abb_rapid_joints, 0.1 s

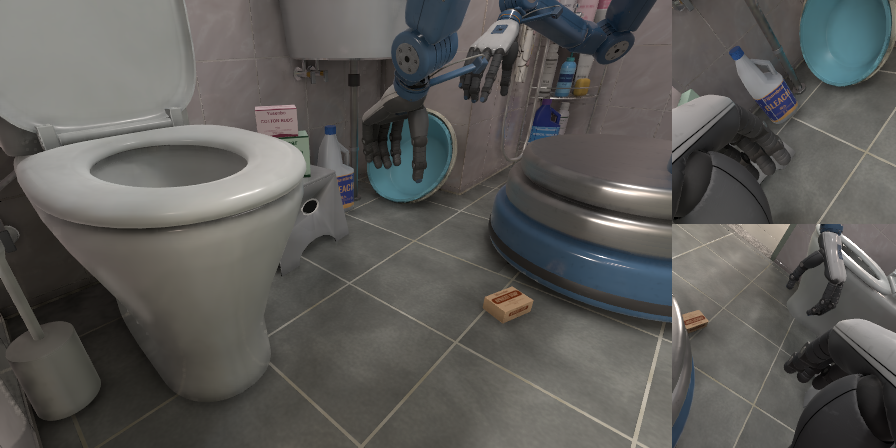R joints 18 30 -55 128 48 -75 -22, 375 40 428, -1 1 -100, 0 100 1, 136, tips 21 -16 175, 30 148 177, 6 149 178, -18 150 173, -40 147 146. L joints 55 92 -116 113 -89 -3 158, 362 496 319, -5 -11 -99, -89 45 -1, 89, tips 21 -11 176, 30 -121 178, 6 -122 178, -18 -122 173, -39 -125 155. Torso joints 48. Camera -80 1160 574, 63 -63 -45, -71 -70 -2
T_ROB_R: MoveAbsJ [18.3,30.0,-55.5,127.7,48.5,-75.0,-22.0], vmax, fine, tool0;
T_ROB_R: g_MoveTo 136.3;
T_ROB_R: Set_thumb [21.3,-15.5,175.3];
T_ROB_R: Set_index [29.9,148.5,177.0];
T_ROB_R: Set_middle [5.7,149.2,177.9];
T_ROB_R: Set_ring [-17.8,149.7,172.7];
T_ROB_R: Set_little [-39.9,147.1,145.8];
T_ROB_L: MoveAbsJ [54.5,91.6,-116.3,112.7,-88.9,-3.5,158.5], vmax, fine, tool0;
T_ROB_L: g_MoveTo 89.1;
T_ROB_L: Set_thumb [21.5,-11.1,176.4];
T_ROB_L: Set_index [30.1,-121.1,178.1];
T_ROB_L: Set_middle [5.5,-121.8,178.2];
T_ROB_L: Set_ring [-18.0,-122.0,172.8];
T_ROB_L: Set_little [-39.0,-125.5,155.3];
Set_torso [47.6];

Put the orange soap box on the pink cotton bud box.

T_ROB_R: Set_thumb [21.2,-15.5,175.3];
T_ROB_R: Set_index [29.9,148.4,177.0];
T_ROB_R: Set_middle [5.6,149.1,178.0];
T_ROB_L: MoveAbsJ [51.6,90.7,-118.3,112.3,-85.9,-7.9,154.8], vmax, fine, tool0;
T_ROB_L: g_MoveTo 89.4;
T_ROB_L: Set_index [30.1,-121.3,178.1];
T_ROB_L: Set_middle [5.6,-121.9,178.2];
T_ROB_L: Set_ring [-18.0,-122.2,172.8];
